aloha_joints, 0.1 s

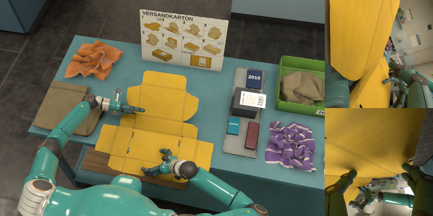R joints 36 51 -54 121 -131 39 93, 382 -27 820, 32 71 -63, -90 42 3, 102, tips 0 -59 146, 12 59 147, -12 60 147. L joints 53 33 -33 53 -51 65 -121, 584 78 887, 13 -96 -23, -44 -26 86, 46, tips 0 32 145, 12 -29 147, -12 -34 147. Torso joints 478. Base. Camera -241 -281 2287, 52 16 -84, 22 -97 -5
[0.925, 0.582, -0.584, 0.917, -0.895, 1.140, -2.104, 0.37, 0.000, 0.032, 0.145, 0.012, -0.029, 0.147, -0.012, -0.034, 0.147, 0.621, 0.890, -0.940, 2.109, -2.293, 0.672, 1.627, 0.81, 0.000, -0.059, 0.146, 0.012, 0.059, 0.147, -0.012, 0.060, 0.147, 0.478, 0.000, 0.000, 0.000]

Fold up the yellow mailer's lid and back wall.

[0.930, 0.584, -0.581, 0.916, -0.891, 1.147, -2.105, 0.25, 0.000, 0.028, 0.145, 0.012, -0.028, 0.146, -0.012, -0.028, 0.146, 0.645, 0.889, -0.966, 2.062, -2.213, 0.657, 1.598, 0.87, 0.000, -0.066, 0.145, 0.012, 0.060, 0.146, -0.012, 0.060, 0.147, 0.477, 0.000, 0.000, 0.000]
